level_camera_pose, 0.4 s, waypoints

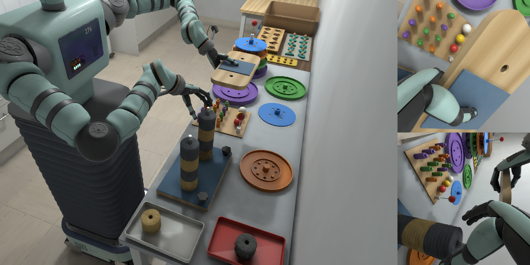R 34 559 737, 53 77 -36, 56 0 83, 72, tips 12 -3 105, 17 82 105, 4 82 105. L 157 492 913, 88 0 -47, 0 -100 0, 15, tips 12 -26 104, 18 -53 106, 4 -53 105. Base. Camera 787, 3 67 74, 100 -4 0
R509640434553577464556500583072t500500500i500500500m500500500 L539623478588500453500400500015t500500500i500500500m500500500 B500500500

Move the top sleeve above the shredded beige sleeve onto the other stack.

R513647431554577464556500583049t500512500i500487500m500487500 L539623478588500453500400500000t501486496i499511496m500507497
